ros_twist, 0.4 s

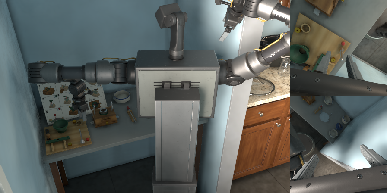R 217 -226 714, 52 20 -83, 85 -22 48, 110. L 228 533 174, 0 1 -100, -76 -65 0, 40. Base. Camera -1101 55 1201, 83 6 -55, 6 -100 -3

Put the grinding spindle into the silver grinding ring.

right_twist: {linear: {x: 0.000, y: 0.000, z: 0.000}, angular: {x: 0.00, y: 0.00, z: 0.00}}
right_gripper: {position: 0.110}
left_twist: {linear: {x: -0.070, y: 0.028, z: -0.085}, angular: {x: 0.01, y: 0.00, z: 0.05}}
left_gripper: {position: 0.040}
cmd_vel: {linear: {x: 0.000, y: 0.000}, angular: {z: 0.000}}
